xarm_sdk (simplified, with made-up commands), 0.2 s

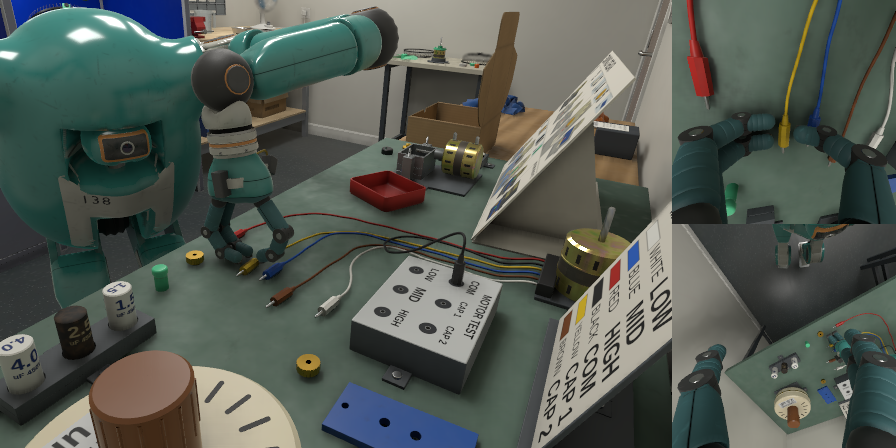R 355 -110 333, 0 0 -100, 0 100 0, 126, tips 0 -75 146, 12 74 147, -12 74 147. L 518 98 9, 18 6 -98, 84 50 18, 18, tips 0 18 129, 12 -17 131, -12 -18 130. Base. Camera 1033 -115 338, -75 50 -44, 53 84 5
right.set_servo_cartesian([355.3, -109.7, 332.6, 180.0, 0.0, 180.0])
right.set_gripper_position(850)
right.move_thumb(0.0, -74.9, 145.6)
right.move_index(11.5, 73.6, 146.7)
right.move_middle(-11.5, 73.6, 146.7)
left.set_servo_cartesian([518.0, 98.0, 9.2, 169.4, 2.5, 120.3])
left.set_gripper_position(123)
left.move_thumb(0.0, 18.2, 129.1)
left.move_index(11.5, -16.8, 130.6)
left.move_middle(-11.5, -17.6, 130.5)
base.move(0.0, 0.0, 0.0)

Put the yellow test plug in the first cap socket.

left.set_servo_cartesian([515.9, 97.6, 4.2, 170.5, 2.6, 120.4])
left.set_gripper_position(122)
left.move_thumb(0.0, 18.1, 129.1)
left.move_index(11.5, -16.8, 130.7)
left.move_middle(-11.5, -17.3, 130.4)
